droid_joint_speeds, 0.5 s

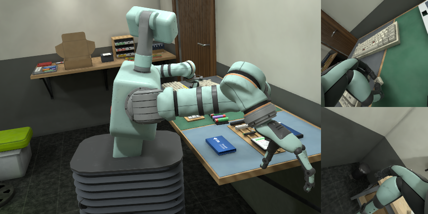R joints 102 24 82 111 -30 -114 -17, 380 -590 1053, 0 0 -100, 60 -80 0, 81, tips 13 -10 103, 18 89 104, 3 90 105. L joints -26 70 35 128 78 -111 119, 331 548 857, 0 0 -100, -40 -92 0, 5, tips 15 -26 91, 16 -49 92, 5 -37 56. Torso joints 171. Base. Camera 151 -1114 1413, -2 94 -35, 100 -2 -9

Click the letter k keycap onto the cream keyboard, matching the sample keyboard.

[0.00, 0.00, 0.00, 0.00, 0.00, 0.00, 0.00, 0.00, 0.000, 0.000, 0.000, 0.000, 0.000, 0.000, 0.000, 0.000, 0.000, -0.06, 0.09, 0.24, 0.02, 0.26, -0.14, 0.05, 1.00, 0.000, 0.000, 0.000, 0.000, 0.000, 0.000, 0.000, 0.000, 0.000, 0.000, 0.000, 0.000, 0.000]
